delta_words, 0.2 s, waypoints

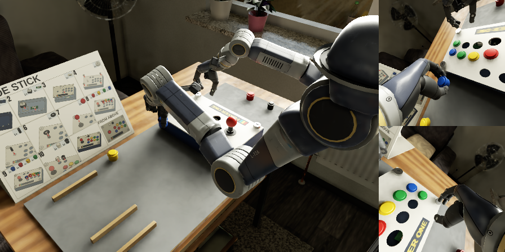R 71 606 980, 0 100 1, -76 0 65, 36, tips 15 21 124, 24 72 125, 6 72 125, -10 40 63, -21 39 57. L -73 618 810, 0 100 0, 13 0 -99, 23, tips 15 -28 124, 23 -66 125, 6 -66 125, -10 -43 56, -22 -42 51. Base. Camera 715, 1 62 78, 100 -2 0

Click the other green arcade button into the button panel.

R right 42 away 21 tipaway 0 open 8t500496500i500504500m500504500r500500501l500500501 L right 49 up 8 away 16 tipaway 0 close 15t500490498i499504499m500504499r500500500l500500500 B500500499
